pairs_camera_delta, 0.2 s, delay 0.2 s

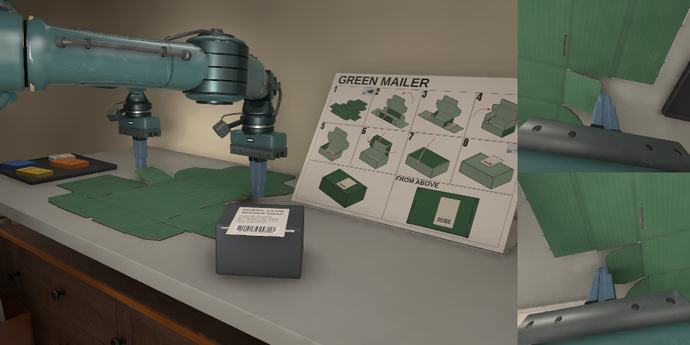R -1 37 985, 0 98 22, -75 -14 64, 0. L -296 -22 1231, 0 97 23, -76 -15 63, 0. Base. Camera 1159, 0 -97 -23

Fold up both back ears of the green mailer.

R: position x=-27 y=-37 z=+14 rotation rx=+0.6 ry=-0.5 rz=+0.7 | L: position x=+26 y=-26 z=-31 rotation rx=-0.6 ry=+0.5 rz=-0.7 grip=+1 | base forward=+0 left=+0 turn_left=+0.0
